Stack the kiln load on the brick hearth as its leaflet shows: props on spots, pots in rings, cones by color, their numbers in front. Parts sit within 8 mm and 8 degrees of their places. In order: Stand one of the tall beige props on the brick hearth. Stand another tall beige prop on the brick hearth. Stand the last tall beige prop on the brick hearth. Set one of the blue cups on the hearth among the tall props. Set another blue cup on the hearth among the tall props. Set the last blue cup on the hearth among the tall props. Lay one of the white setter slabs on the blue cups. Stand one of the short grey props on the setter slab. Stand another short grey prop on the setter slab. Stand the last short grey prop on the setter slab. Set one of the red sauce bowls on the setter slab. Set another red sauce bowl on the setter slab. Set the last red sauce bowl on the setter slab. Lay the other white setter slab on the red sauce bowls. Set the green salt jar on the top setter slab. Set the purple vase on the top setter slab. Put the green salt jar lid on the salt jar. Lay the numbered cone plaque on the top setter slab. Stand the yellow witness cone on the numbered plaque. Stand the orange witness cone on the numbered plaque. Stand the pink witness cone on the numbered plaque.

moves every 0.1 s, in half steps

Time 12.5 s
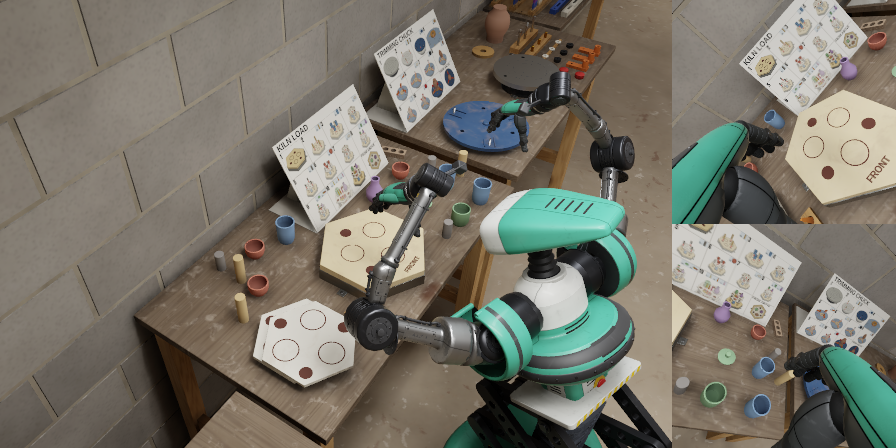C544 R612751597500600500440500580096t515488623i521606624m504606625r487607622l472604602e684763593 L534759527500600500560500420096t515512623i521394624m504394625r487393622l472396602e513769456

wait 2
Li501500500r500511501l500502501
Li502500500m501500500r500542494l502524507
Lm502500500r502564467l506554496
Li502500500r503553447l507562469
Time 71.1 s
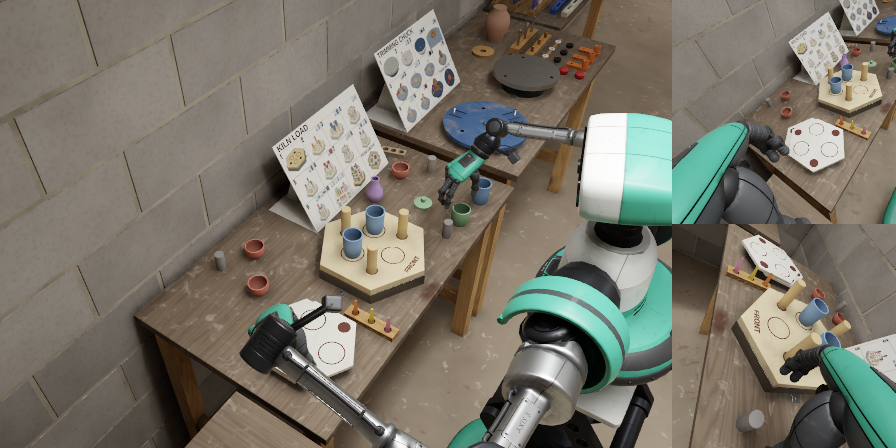C544 R585795590500600500408500461083t514498624i524596626m506596626r490540566l479539559e670730554 L479722409531594514542500409070t515496625i524411626m506411625r490460566l479461559e540703338

R563522599500560500500
R563522599500562500500
R563522599500562500500
R563522599500562500500
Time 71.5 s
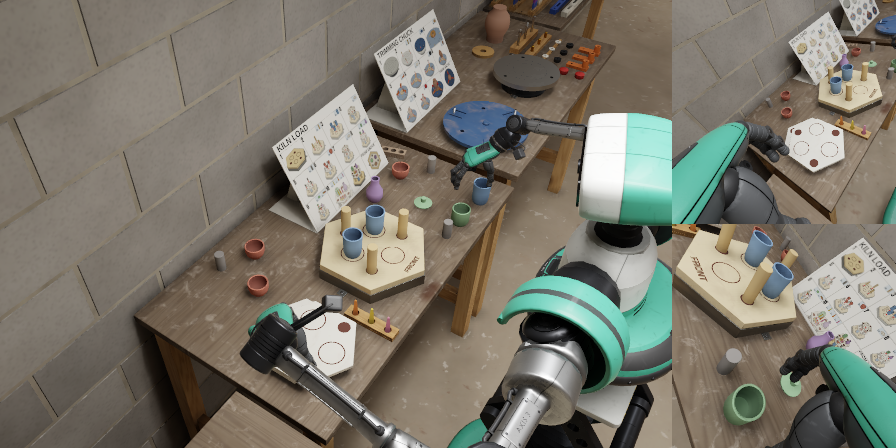C544 R599800611500600499400500505083t514498624i524596626m506596626r490540566l479539559e675727553 L479722409531594514542500409070t515496625i524411626m506411625r490460566l479461559e540703338

R560522597500558500500
R556522588502546498500e488508503
R544522573502530498500
R528528546502516500500
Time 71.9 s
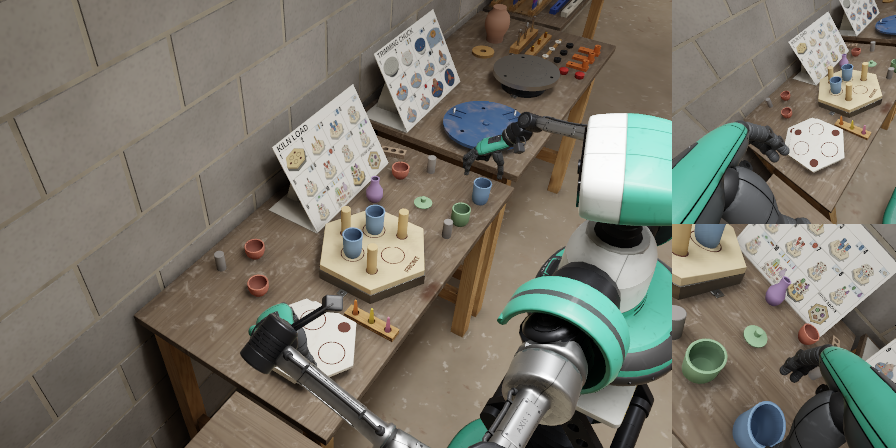C544 R610805628500600499406500534083t514498624i524596626m506596626r490540566l479539559e673729554 L479722409531594514542500409070t515496625i524411626m506411625r490460566l479461559e540703339

R512536519
R502526504
R498510500
hold
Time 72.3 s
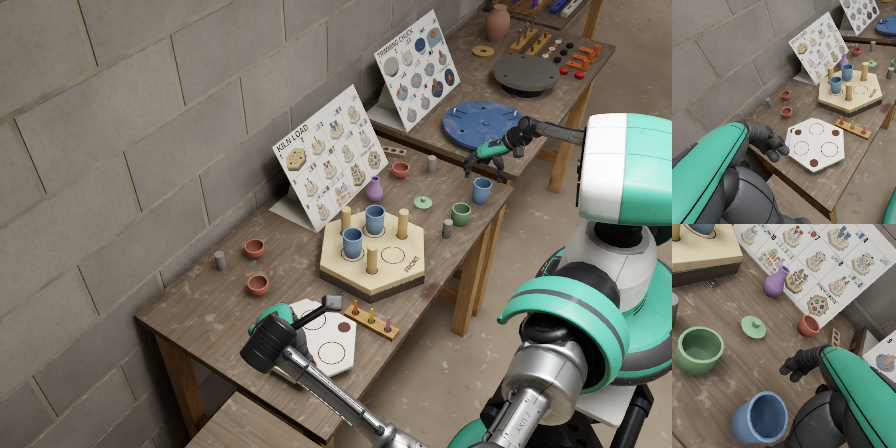C544 R610809629500600500406500535083t514498624i524596626m506596626r490540566l479539559e670733554 L479722409531594514542500409070t515496625i524411626m506411625r490460566l479461559e540703339

hold
R504514500t501503500i499498500m500498500
R506530501t501505500i499496500m500496500
R504538502
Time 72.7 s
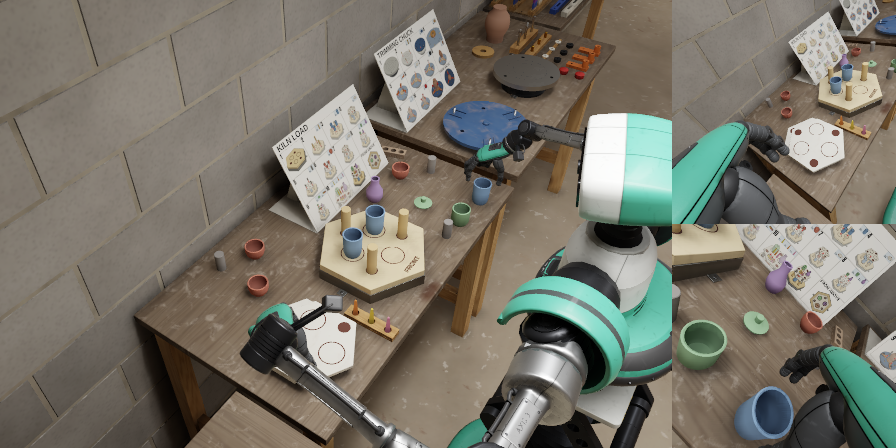C544 R611812629500600500406500535079t515501624i524594626m506594626r490540566l479539559e669735553 L479722409531594514541500409070t515496625i524411626m506411625r490460566l479461559e540703339

R502538502t500505500i500496500m500496500
R502536500t500505500i500496500m500496500
R500532498t500505500m500495500
R500518500t500504500i500496500m500495500
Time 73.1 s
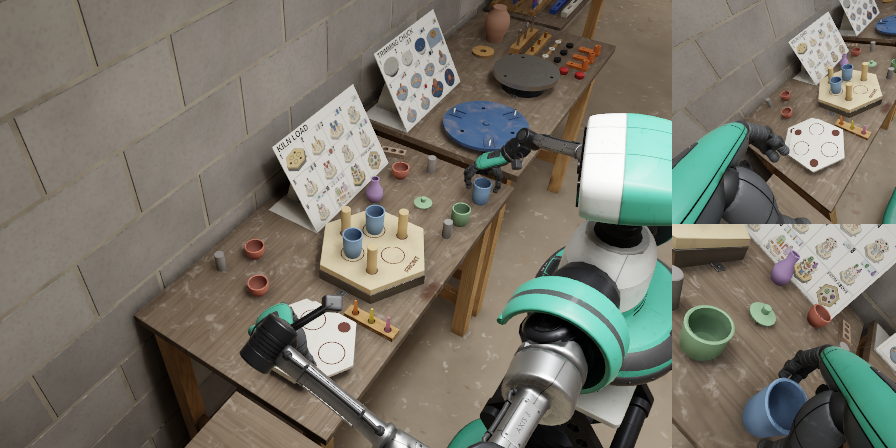C544 R611820629500600500406500535067t515507624i523589626m506588626r490540566l479539559e664740553 L479722409531594514541500409070t515496625i524411626m506411625r490460566l479461559e540703339

R500506500t500504500i500496500m500495500
Rt500504500m500495500
Rt500504500i500496500m500495500
Rt500504500i500496500m500494500
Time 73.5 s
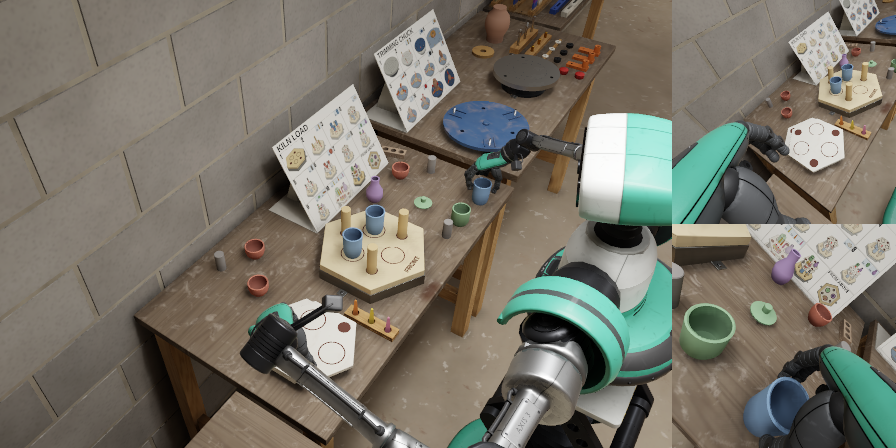C544 R611820629500600500406500535057t515511624i523584626m506582626r490540566l479539559e664740553 L479722409531594514542500409070t515496625i524411626m506411625r490460566l479461559e540703339

Rt500504500i500496500m500494500
Rt500504500i500496500m500494500
Rt500504500i500496500m500499500
Rt500499500i500495500m500500499
